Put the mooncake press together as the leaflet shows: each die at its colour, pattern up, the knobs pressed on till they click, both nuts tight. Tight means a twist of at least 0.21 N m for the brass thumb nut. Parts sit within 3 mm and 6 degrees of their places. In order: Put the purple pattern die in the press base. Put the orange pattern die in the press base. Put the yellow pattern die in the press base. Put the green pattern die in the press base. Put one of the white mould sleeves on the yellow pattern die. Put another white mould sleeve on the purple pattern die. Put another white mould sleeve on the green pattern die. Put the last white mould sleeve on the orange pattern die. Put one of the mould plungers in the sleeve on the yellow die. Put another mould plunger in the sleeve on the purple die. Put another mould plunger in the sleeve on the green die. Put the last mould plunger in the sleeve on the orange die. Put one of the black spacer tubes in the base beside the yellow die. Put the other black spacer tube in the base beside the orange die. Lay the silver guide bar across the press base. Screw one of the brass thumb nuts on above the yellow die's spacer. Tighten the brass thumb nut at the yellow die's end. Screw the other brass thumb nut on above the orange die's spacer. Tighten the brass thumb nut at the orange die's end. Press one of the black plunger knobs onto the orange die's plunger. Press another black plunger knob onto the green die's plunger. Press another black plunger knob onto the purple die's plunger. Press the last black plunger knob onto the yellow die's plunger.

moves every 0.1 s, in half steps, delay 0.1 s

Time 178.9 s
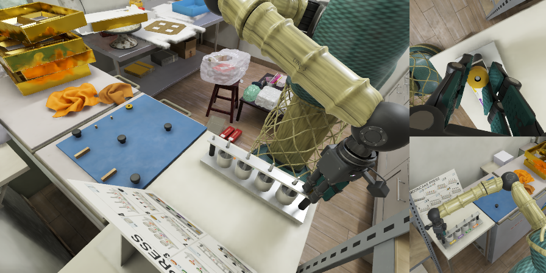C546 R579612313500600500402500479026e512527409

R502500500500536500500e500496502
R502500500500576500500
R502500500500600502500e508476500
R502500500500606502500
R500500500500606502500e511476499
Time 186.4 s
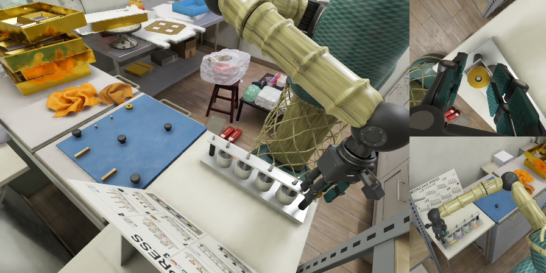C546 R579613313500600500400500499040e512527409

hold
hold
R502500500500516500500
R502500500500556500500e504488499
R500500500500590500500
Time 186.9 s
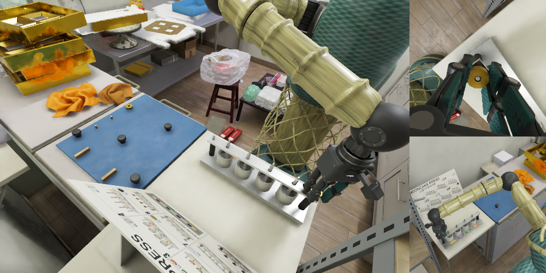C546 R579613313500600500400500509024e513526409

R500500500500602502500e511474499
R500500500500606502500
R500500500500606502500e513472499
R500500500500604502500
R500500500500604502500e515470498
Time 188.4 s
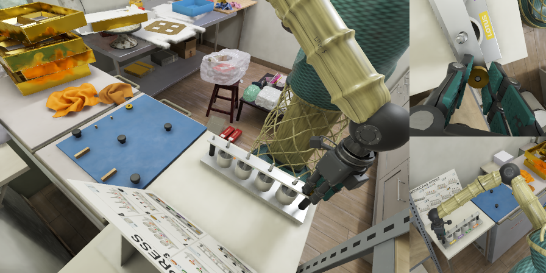C546 R579613313501600499599500510024e530498407

R500498502501608502500
R498498501501610502500e552456490
R498498501501610502500
R498498501501610502500e562456491
R498498501501610502500
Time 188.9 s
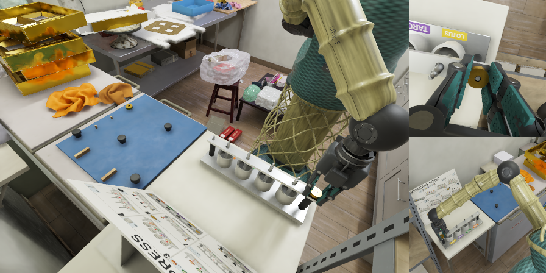C546 R579613313501600499561499421024e544486405

R498498501501610502500e571458489
R498498501503610503500
R498496501503610503500e578464486
R498496501503610503500
R498496501503608503500e581472487
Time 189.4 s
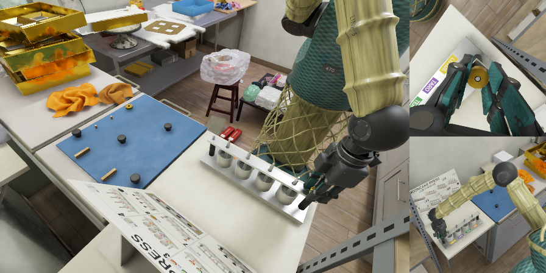C546 R579613313501600499464500407024e563476402

R498496501501606502500
R496496501501574502500e558484492
R496496501501530502500
hold
hold
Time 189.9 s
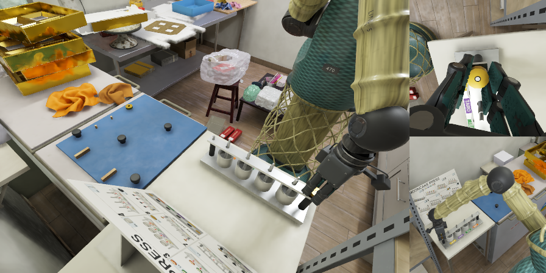C546 R579613313501600500415501447024e574473400

R496496501501498502516
hold
hold
R502500500
R502500499500482500500
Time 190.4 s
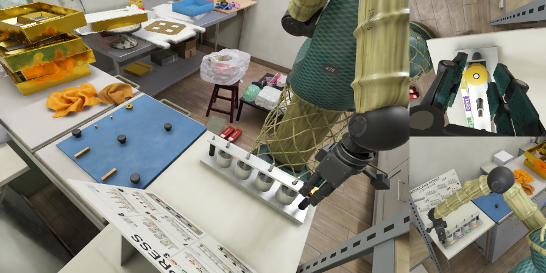C546 R578613313500600500416500446041e574473401

R502500499500440500500e455512507
R502500500500406498500
R498500501500392498500e419526513
R500500502500390498500
R502502500500390500500e423536510
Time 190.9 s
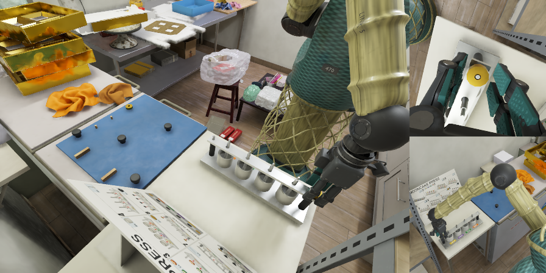C546 R578613313500600500470500405041e558478403

R502502499500390500500
R500500500500390498500e430542509
R500500500500390498500
R502500500500390498500e436546509
R502500500500390498500
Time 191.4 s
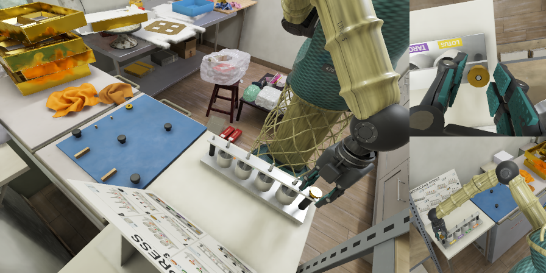C546 R579613313500600500566500425041e540489405

R500500500500392500500e447548507
R500500500500392500500
R502502500500390498500e455548505
R502500499500390498500e457548506
R502500499500390498500
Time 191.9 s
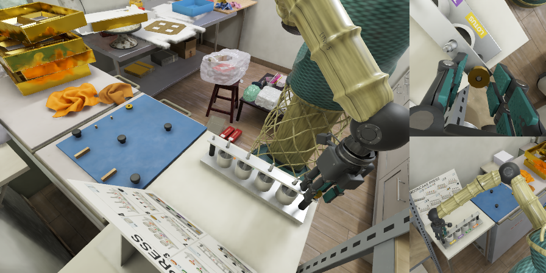C546 R579613313500600500598500518041e527502407

R502500500500390500500e466542506
R502500500500390500500
R500500500500390498500e472540503
R500502500500392498500e474540504
R500502500500394500500e476538504
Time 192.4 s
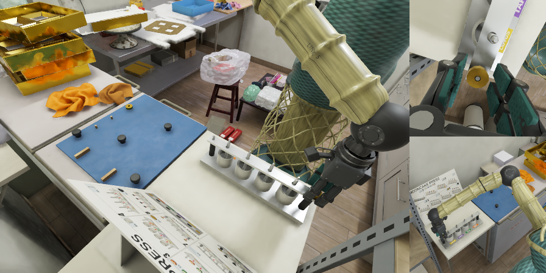C546 R579613313500600500536500593041e519513408

R502500500500396500500
R504500501500396498500e483534502
R502498499500394498500
R500500500500394498500e483534502
R498500500500396500500
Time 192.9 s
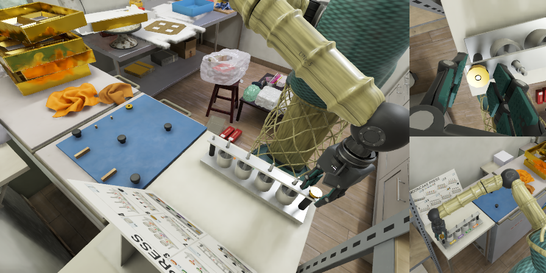C546 R579613313500600500442500582041e514521409

R502502500500396500500e487530501
R502500500500394500500
R502500500500398498500e489528501
R500500500500430498500
hold
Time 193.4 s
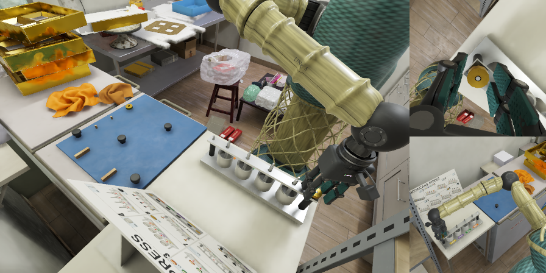C546 R579613313500600500400500502041e512528409

R500500500500496500500
R502500500
hold
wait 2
R502500499
hold
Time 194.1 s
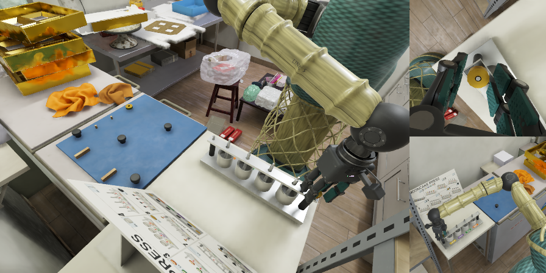C546 R579613313500600500400500496041e512528409

hold
hold
R500500500500500500460
hold
hold
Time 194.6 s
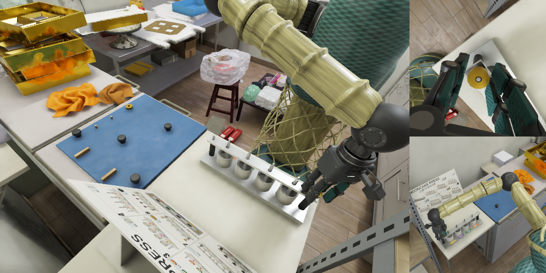C546 R578613313500600500400500496026e512528409

hold
R502498500500516500500
R502498500500556500500e504490499
R502498500500590502500
R502498499500602502500e511474499
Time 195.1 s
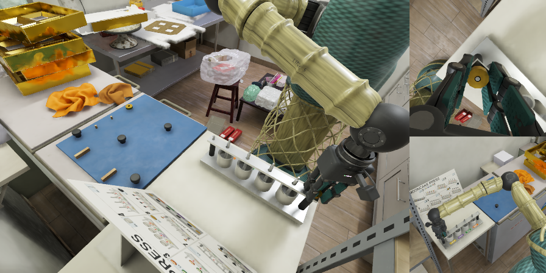C546 R579613313501600500405500533025e513525409

R502498499500604502500e511476499
R502498499500606502500
R502498500500606502500e515468498
R502498500501606502500
R502498500501604502500e520466495
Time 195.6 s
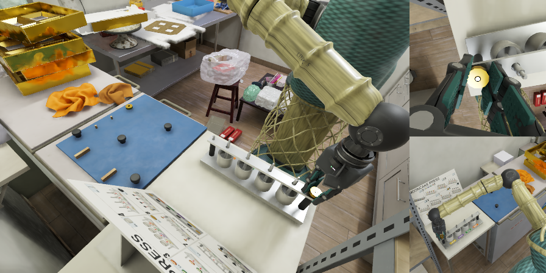C546 R579613313501600500474501597025e516518409

R502498500501604502500e520468495
R502498500501606502500
R502498500501608502500e526462494
R502498500501608502500
R502498500501610502500e530460495
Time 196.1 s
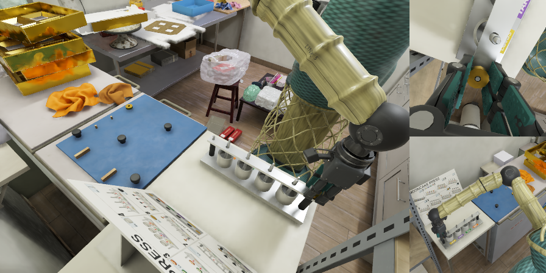C546 R579613313500600499567500574025e522508408

R502498500501610502500
R500498500501610502500e534458494
R500498500501610502500
R500498500500610502500e543454494
R500498500501612502500
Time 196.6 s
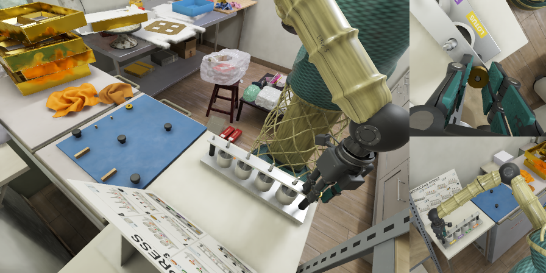C546 R579613313501600500598499482025e531497407

R500498500501612502500e551454492
R500498500501610504500
R500498500501610504500e560454490
R500496500501610502500
R500496500501610502500e568456490
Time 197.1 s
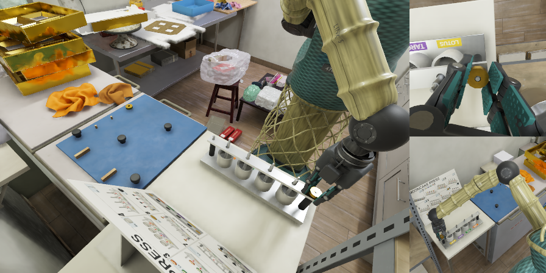C546 R579613313501600499534499406025e545485405

R500496500501610502500
R498496500501610502500e577462488
R498496500503610503500e577466488
R498496500503610503500
R498496500501606502500e581474487
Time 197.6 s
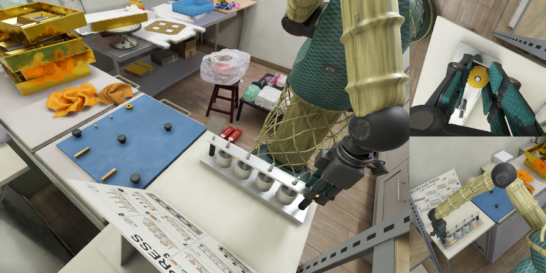C546 R579614313501600500438500422025e565476402

R498496500501574502500
R498496500501530502500
hold
hold
R498496500500498502515
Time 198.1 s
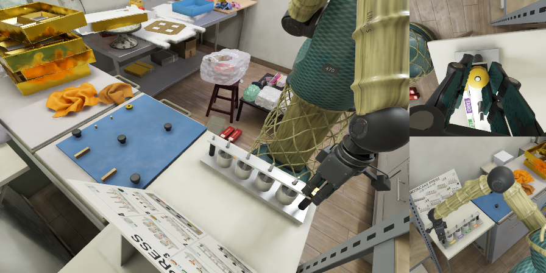C546 R579614313501600500415501447025e573474401

hold
hold
hold
R500500500502482500500
R500500500502442500500e451514506
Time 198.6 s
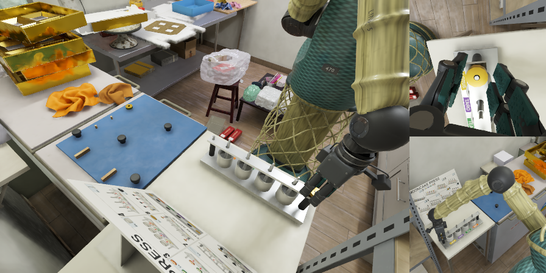C546 R579613313500600500418500442040e572474401

R500500500500406498500
R500500502500392498500
R502500500500392498500e425532512
R504500501500392498500
R500502500500390498500e425540510
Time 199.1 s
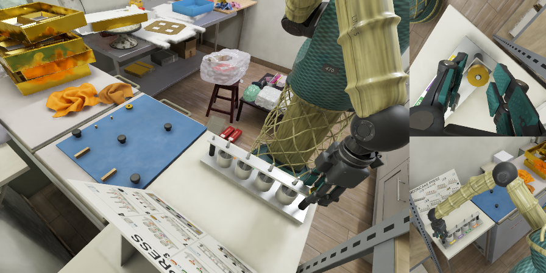C546 R579613313500600500499500400040e552481404

R500500500500392498500
R500500500500392498500e436544509
R502500499500390500500e438548509
R502502500500392500500
R502502500500392498500e449546506
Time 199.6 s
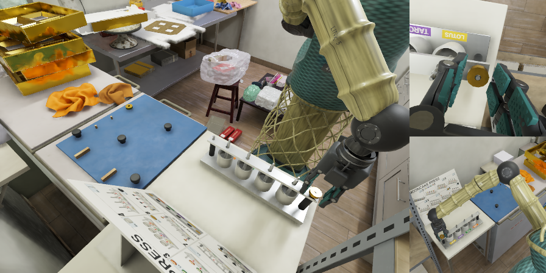C546 R579613313499600500585501447040e536493406

R502500500500392498500
R500500500500390498500e455546505
R500500500500390498500e460548504
R500500500500392500500e464546505
R502500500500392500500
